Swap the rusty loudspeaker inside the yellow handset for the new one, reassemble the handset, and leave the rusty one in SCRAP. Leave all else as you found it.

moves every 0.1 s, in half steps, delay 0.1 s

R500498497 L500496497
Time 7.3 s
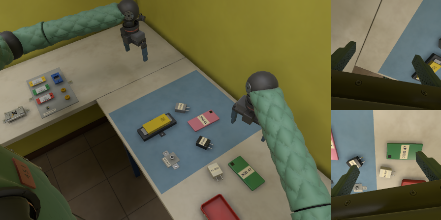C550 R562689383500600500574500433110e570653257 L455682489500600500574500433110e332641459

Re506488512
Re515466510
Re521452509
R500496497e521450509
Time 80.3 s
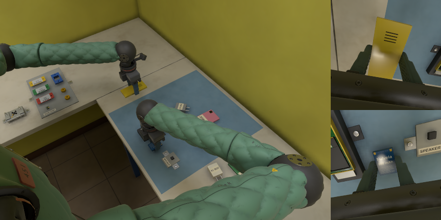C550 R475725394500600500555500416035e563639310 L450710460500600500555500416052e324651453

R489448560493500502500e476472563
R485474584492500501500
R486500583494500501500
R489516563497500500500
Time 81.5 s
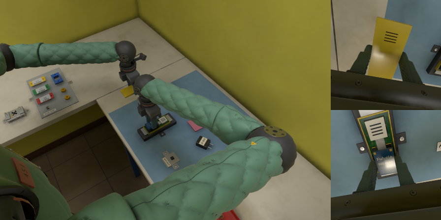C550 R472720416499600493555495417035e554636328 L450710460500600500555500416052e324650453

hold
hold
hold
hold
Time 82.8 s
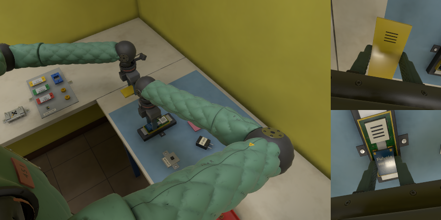C550 R472723417500600495555496417035e553637328 L450710460500600500555500416052e324650453

R500502497
hold
hold
hold
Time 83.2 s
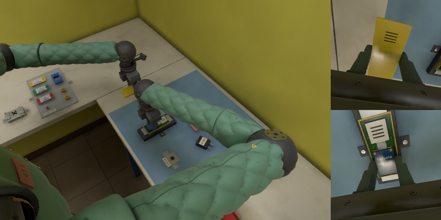C550 R472723417500600500555500416035e554637327 L450710461500600500555500416052e324650453

R500500497500500500515
hold
hold
hold
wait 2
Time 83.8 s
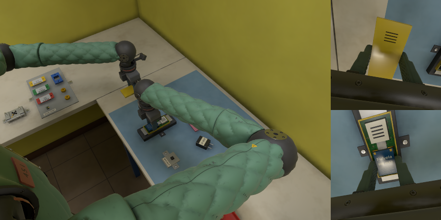C550 R472724417501600500555500416043e555637327 L450710460500600500555500416052e324650453

R498498499
hold
hold
hold
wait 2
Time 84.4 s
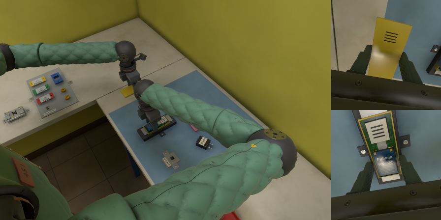C550 R472724417501600500555499416050e554637327 L450710460500600500555500416052e324650453

R502496494
hold
hold
hold
R501472496
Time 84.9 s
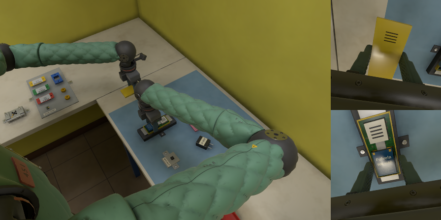C550 R472724416501600500555499416050e555637326 L450710460500600500555500416052e324650453

R506446489 L503496492
R520438465e528468477 L520498468500500497500
R536452437e543468452 L538502438
R547468420 L551504418
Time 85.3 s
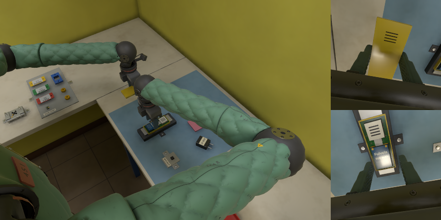C550 R474715413501600500555500416050e558632323 L452710458501600500555499416052e325651453

R553482412 L557502408498500499500
R552492411 L557504408498500496500
R550492410e541484415 L556506409498500496500
R550492410e539482411 L557514408498500496500
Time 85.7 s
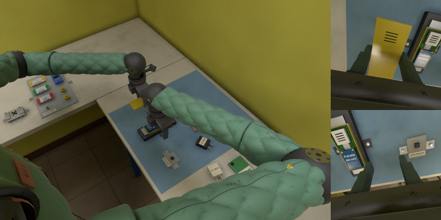C550 R485711396500600500555500416050e569629306 L463712440502600499555498416052e336660451

R549492414500500500500e535482410 L552522414498500496500
R546492422 L539534434
R540492432 L525538459
R522496459 L512528479498500499500
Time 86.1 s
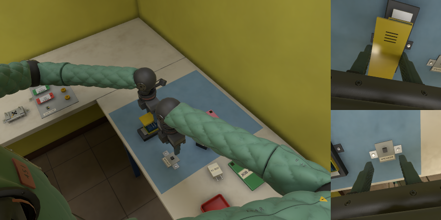C550 R494710379500600501555500416050e577624286 L473716423504600498554496416052e348669447

R505498487
hold
hold
hold
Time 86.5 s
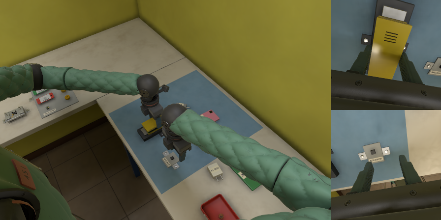C550 R499709372500600500555500416050e578624280 L476721419505600497554495416052e350671446

hold
hold
hold
hold
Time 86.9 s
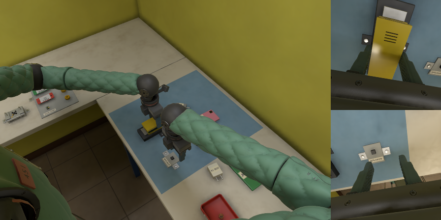C550 R499709372500600500555500416050e578624280 L476721420505600497554495416052e350671446

L500506500
L500514500
L498514499
L500508497
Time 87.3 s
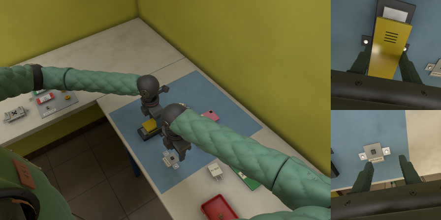C550 R499709372500600500555500416050e578624280 L476723420505600497554495416052e350672445

L502504497
L505500497502498501500
R498498499 L504502498503498502500
L504506498503500502500
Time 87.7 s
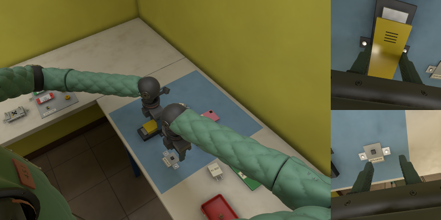C550 R499709372500600500555500416050e578624280 L476724420504600497555496417052e350672445

L501512498502500501500
L501518498502500501500
L501524498502500501500
L498528499500500503500
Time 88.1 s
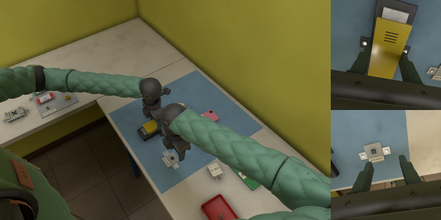C550 R498709372500600500555500416050e578624280 L477725420501600499555499416052e352672445

R500498500 L501528498
hold
hold
L498514499
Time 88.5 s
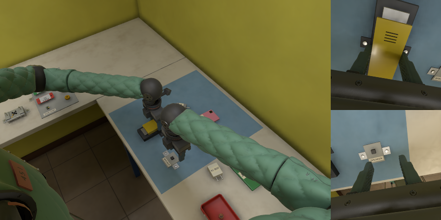C550 R498709372500600500555500416050e578624280 L476725420500600500555500416052e353672445

L498502499e505496504
L498498499
L498496499500500500500
L500494497
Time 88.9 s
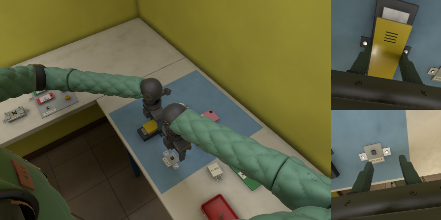C550 R499709373500600500555500416050e578624280 L476725420500600500555500416052e353672445

hold
hold
hold
L498496499500500500523
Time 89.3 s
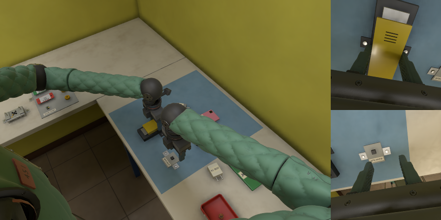C550 R499709372500600500555500416050e578624280 L476725420500600500555500416052e353672445

L498498499
hold
hold
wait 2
L498478496
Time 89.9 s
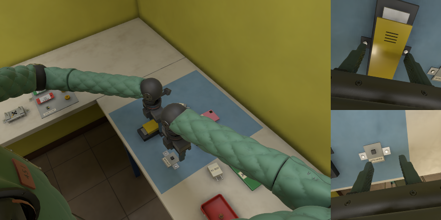C550 R499709372500600500555500416050e578624280 L476725420500600500555500416075e353672445

L497456495
L487438490
L477428484
L472436481
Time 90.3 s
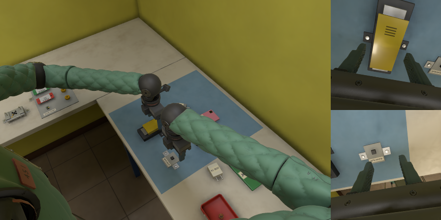C550 R499709372500600500555500416050e578624280 L475717419500600500555500416075e352670447

L474450482
L484472488
hold
hold
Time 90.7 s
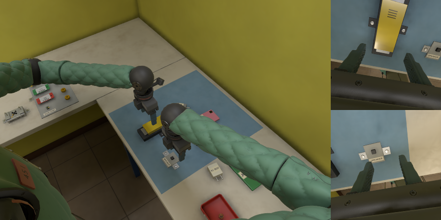C550 R499709372500600500555500416050e578624280 L470707416501600500555500416075e350667449

hold
hold
hold
hold
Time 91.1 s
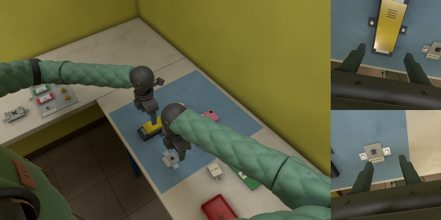C550 R499709372500600500555500416050e578624280 L471707416500600500555500416075e350667449

hold
hold
hold
hold
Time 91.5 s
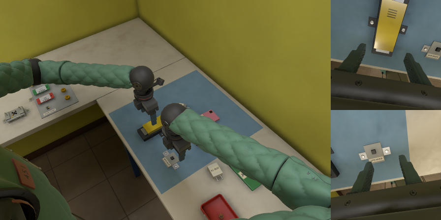C550 R499709372500600500555500416050e578624280 L470706415500600500555500416075e350667449

hold
hold
hold
hold
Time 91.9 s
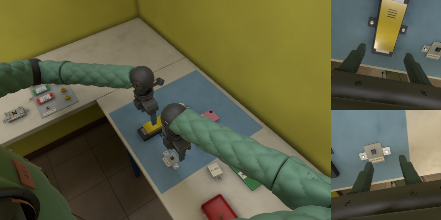C550 R499709372500600500555500416050e578624280 L470707415500600500555500416075e350667449

done
